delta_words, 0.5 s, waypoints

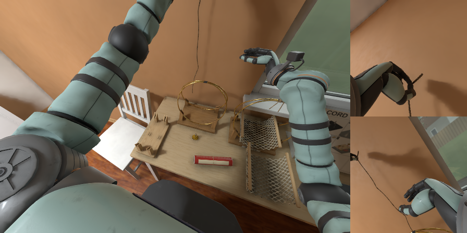R 239 201 432, -78 10 62, 61 -9 79, 19, tips 13 24 105, 17 55 105, 3 55 106. L 115 -85 678, 52 29 80, 27 84 -48, 0, tips 15 -33 91, 16 -43 92, 5 -38 53. Base. Head 24 49. Camera 1463, -1 78 63, 100 2 0

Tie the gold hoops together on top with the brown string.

R right 0 tipaway 0 close 1t500499500i500500500m500500500 L right 46 near 43 tipnear 1 cw 6 tipright 4 open 1t501493496i502507496m500500501 B500500500
